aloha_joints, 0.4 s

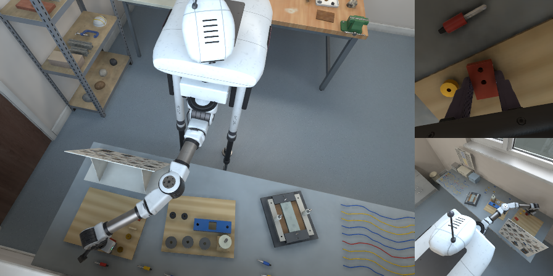R joints 1 87 99 49 86 82 -37, 853 -292 31, 0 1 -100, -23 -97 0, 33. Torso joints 669. Base. Camera 888 141 1284, -48 -8 -87, -22 98 3
[0.019, 1.522, 1.727, 0.859, 1.508, 1.426, -0.650, 0.30, 0.669, 0.000, 0.000, 0.000]

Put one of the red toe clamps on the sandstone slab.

[0.014, 1.540, 1.719, 0.870, 1.500, 1.442, -0.654, 0.00, 0.669, 0.000, 0.000, 0.000]
